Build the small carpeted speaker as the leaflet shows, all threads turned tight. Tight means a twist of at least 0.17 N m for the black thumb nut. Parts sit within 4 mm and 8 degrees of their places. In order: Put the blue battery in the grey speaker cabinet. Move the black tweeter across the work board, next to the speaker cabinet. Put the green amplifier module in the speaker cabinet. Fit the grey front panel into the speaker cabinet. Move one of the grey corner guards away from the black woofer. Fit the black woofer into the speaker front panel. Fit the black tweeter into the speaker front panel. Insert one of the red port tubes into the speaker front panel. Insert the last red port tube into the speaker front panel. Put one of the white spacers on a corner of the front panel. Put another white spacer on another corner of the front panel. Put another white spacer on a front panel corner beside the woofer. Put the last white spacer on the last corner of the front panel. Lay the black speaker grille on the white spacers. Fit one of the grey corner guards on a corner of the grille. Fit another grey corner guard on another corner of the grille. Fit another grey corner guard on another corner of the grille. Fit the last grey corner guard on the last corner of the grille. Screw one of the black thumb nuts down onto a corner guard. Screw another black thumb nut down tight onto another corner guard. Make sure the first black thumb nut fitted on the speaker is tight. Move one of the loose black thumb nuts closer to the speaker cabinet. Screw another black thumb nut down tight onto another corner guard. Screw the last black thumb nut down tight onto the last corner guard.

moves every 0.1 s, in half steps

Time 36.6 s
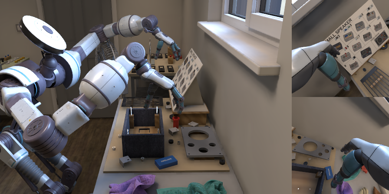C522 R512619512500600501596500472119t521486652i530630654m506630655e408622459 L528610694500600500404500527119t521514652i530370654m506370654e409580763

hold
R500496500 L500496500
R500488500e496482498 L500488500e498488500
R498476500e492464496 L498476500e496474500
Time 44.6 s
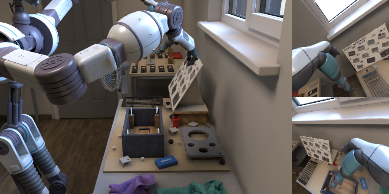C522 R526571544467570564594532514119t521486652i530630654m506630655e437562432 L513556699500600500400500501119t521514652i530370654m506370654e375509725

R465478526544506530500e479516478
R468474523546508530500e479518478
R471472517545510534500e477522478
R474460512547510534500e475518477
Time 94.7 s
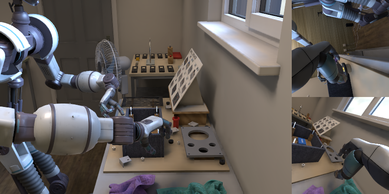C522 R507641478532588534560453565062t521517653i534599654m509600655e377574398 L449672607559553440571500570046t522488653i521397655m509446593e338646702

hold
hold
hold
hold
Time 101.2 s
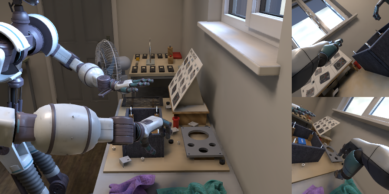C522 R507641478532588534560453565062t521517653i534599654m509600655e377574398 L487651618575564485444574537035t577374591i537324621m506312628e359619724

L504508501498496501500m500498498e506502500
L516534504492486508500e510528484
L532560506484474515500t499500500
L539578508474462520500
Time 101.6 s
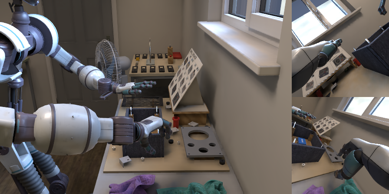C522 R507641478532588534560453565062t521517653i534599654m509600655e377574398 L490658619573567488437573527035t573372592i538323619m506310626e360625720

L541578508470456521500t499500500
L533568508475464517500e506578435
L523550506485476509500e505550454
L514528503493488504500
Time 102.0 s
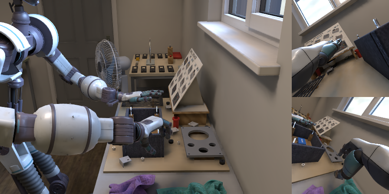C522 R507641478532588534560453565062t521517653i534599654m509600655e377574398 L497672621567574493426567497035t573372592i538323619m506310626e361641707

L506512501498494501500
hold
hold
hold
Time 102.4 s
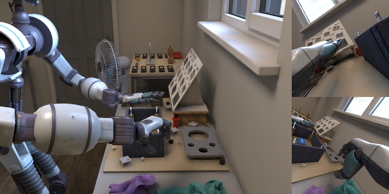C522 R507641478532588534560453565062t521517653i534599654m509600655e377574398 L498673621567574494426567494035t573372592i538323619m506310626e361642706

hold
Le505496505
Le521480515
Le533466525
Le538458528
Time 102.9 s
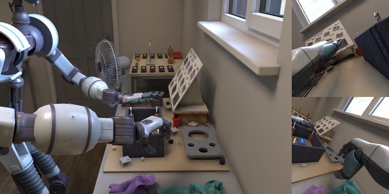C522 R507641478532588534560453565062t521517653i534599654m509600655e377574398 L498673621567574494426567494035t573372592i538323619m506310626e365639709

Le539460526
L500502498e539460524
Le540460522
Le538460520
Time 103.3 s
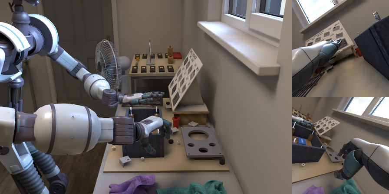C522 R507641478532588534560453565062t521517653i534599654m509600655e377574398 L498673621567574494426567494035t573372592i538323619m506310626e373631713

Le537462517
Le535462515
Le533464515
Le534464513
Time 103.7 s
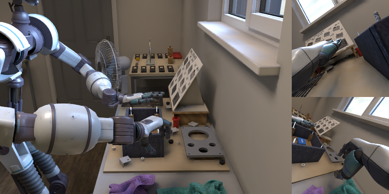C522 R507641478532588534560453565062t521517653i534599654m509600655e377574398 L498673621567574494426567494035t573372592i538323619m506310626e381623717

L499502498e534466511
Le533464510
L499500498500502502500e533466508
L500500500e533466508
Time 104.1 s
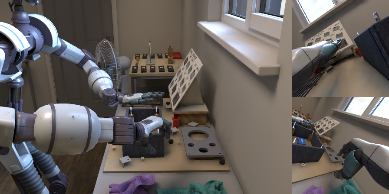C522 R507641478532588534560453565062t521517653i534599654m509600655e377574398 L498673621567574494426567494035t573372592i538323619m506310626e388616718

Le532468504
Le533468502
Le533468502
L498504500e533470500
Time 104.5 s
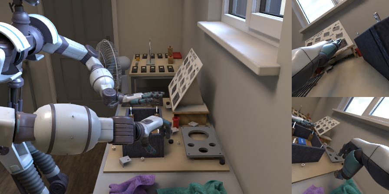C522 R507641478532588534560453565062t521517653i534599654m509600655e377574398 L498673621567574494426567494035t573372592i538323619m506310626e395609719

Le531468499
Le532468498
Le528474497
hold
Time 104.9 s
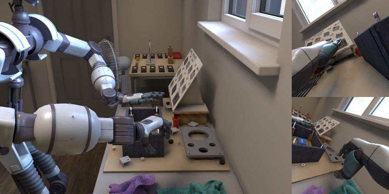C522 R507641478532588534560453565062t521517653i534599654m509600655e377574398 L498673621567574494426567494035t573372592i538323619m506310626e401603719

hold
hold
hold
Li497508510m500514513
hold
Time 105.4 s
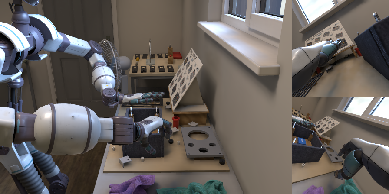C522 R507641478532588534560453565062t521517653i534599654m509600655e377574398 L498673621567574494426567494033t573372592i537324621m506313629e401602719

Li498511511m500513511
Li499510509m500509506
hold
hold
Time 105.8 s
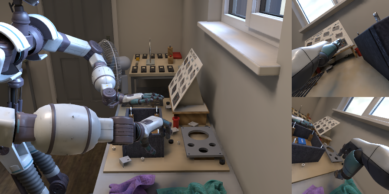C522 R507641478532588534560453565062t521517653i534599654m509600655e377574398 L498673621567574494426567494019t573372592i535337634m506329642e401602719

hold
hold
hold
L512522501514506512500
L525544500525512523500
